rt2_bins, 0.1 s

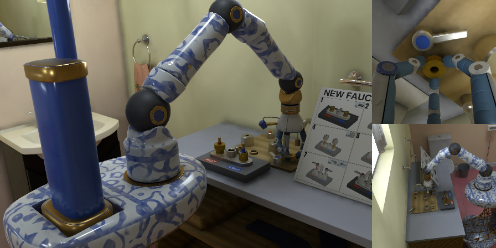R 556 -98 32, 0 0 -100, 95 31 0, 31, tips 0 -23 146, 21 12 146, -21 13 146. Base. Camera -497 -747 539, 64 70 -30, 72 -69 -7

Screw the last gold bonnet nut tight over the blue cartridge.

0 124 128 137 128 128 142 225 128 130 127 127 127 127 129 127 127 128 128 128
